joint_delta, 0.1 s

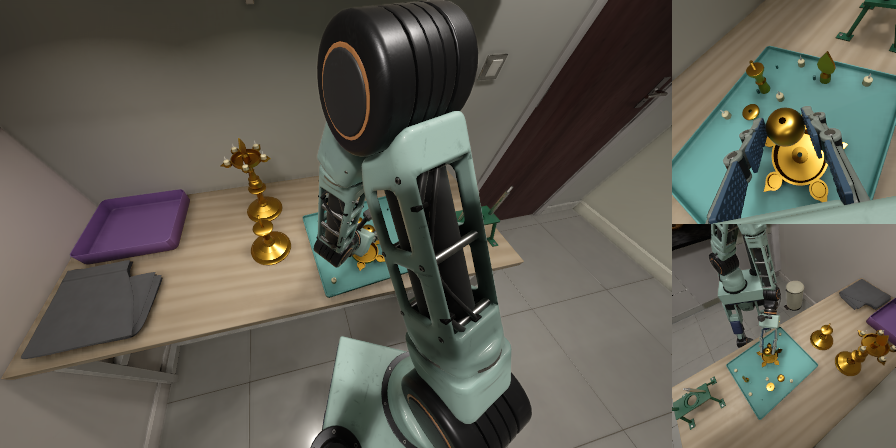R joints -43 32 1 140 -111 46 -10, 450 143 909, 72 -24 -65, -32 -95 0, 49. Torso joints 374. Base. Camera -6 151 1504, 61 13 -78, 21 -98 0

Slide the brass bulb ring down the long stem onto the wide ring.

R462472526487536502445490
